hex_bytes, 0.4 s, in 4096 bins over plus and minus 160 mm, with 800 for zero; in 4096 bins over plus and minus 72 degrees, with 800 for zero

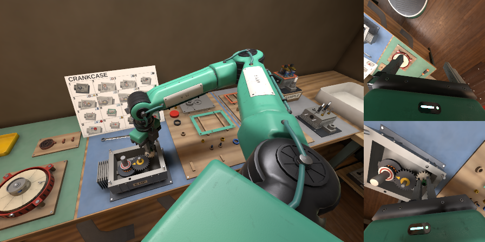R -125 504 392, 1 100 0, 54 0 84, 13. L -517 171 -49, 0 100 0, -66 0 -75, 110. Base. Head -49 42. Camera 599, 0 68 74, 100 0 0

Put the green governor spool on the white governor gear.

81D7EA81B800800800EB68067FE7FD800800800000800800800800800
